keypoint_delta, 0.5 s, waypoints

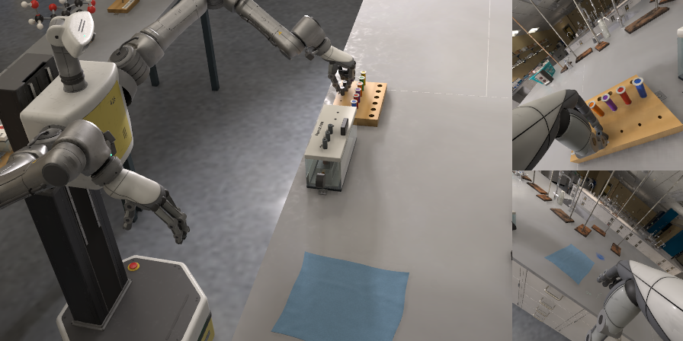R -289 880 973, 0 100 0, 96 0 -29, 104, tips 9 -10 133, 25 112 135, 7 113 135, -11 113 131. L 182 1127 1864, 0 100 0, -100 0 6, 1, tips 16 -37 134, 17 -61 136, 7 -47 77, -11 -44 68. Base. Camera 1184, -6 61 79, 100 9 0

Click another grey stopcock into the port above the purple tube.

R499500500501500499501500499 L498455492505499499496499499t505462482i508538479m500500494r500499494 B500500500
